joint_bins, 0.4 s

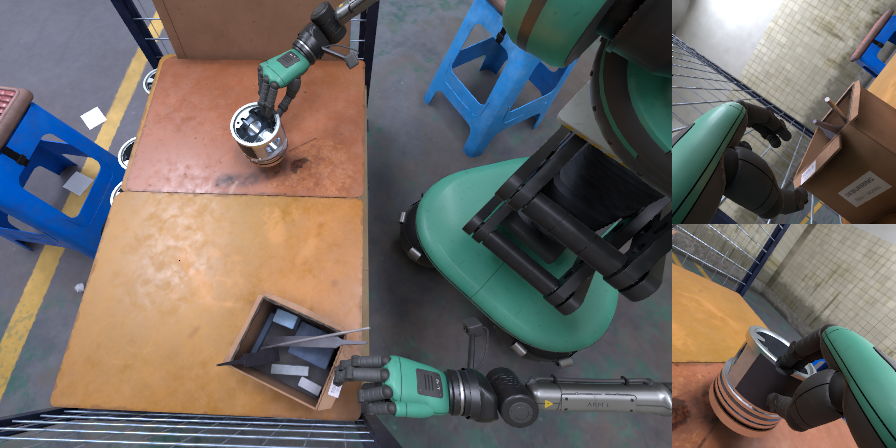R joints -38 38 39 85 -9 40 60, 319 -597 477, 53 1 -85, 85 -1 53, 10, tips 16 32 124, 24 58 124, 10 54 126, -10 43 56, -22 42 51. L joints 33 19 -45 95 -43 3 41, 570 -80 504, 66 -41 -62, -26 66 -71, 54, tips 15 -12 125, 24 -81 125, 7 -81 125, -10 -40 66, -22 -39 59. Torso joints 24. Camera 565 -121 1092, -25 -28 -93, -72 69 -1

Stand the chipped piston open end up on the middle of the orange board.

135 107 138 132 138 90 127 0 129 128 128 128 128 128 128 128 128 128 128 128 128 128 128 121 118 137 122 124 134 120 144 128 128 128 128 128 128 128 128 128 128 128 128 128 128 128 128
